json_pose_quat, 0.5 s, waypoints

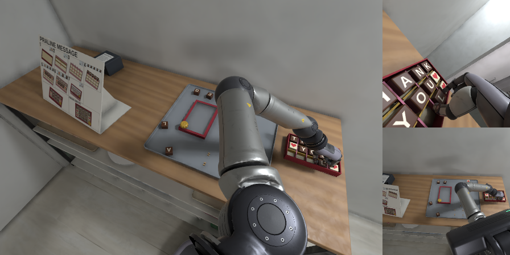R -28 -613 833, -21 -7 -98, -92 -33 22, 17, tips 12 18 104, 13 60 106, 5 37 57, -8 35 50. Base. Head -46 52. Camera 102 -57 1426, 43 -44 -78, -72 -70 0
{"arm": {"position": [-0.028, -0.613, 0.833], "rotation": [0.087, 0.812, -0.573, -0.066], "gripper": 0.017, "thumb": [0.012, 0.018, 0.104], "index": [0.013, 0.060, 0.106], "middle": [0.005, 0.037, 0.057], "ring": [-0.008, 0.035, 0.050]}, "base": [0.000, 0.000, 0.000], "head": [-0.801, 0.900]}

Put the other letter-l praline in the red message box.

{"arm": {"position": [-0.014, -0.607, 0.864], "rotation": [0.090, 0.837, -0.536, -0.062], "gripper": 0.028, "thumb": [0.012, 0.012, 0.104], "index": [0.013, 0.068, 0.106], "middle": [0.005, 0.036, 0.062], "ring": [-0.008, 0.034, 0.054]}}
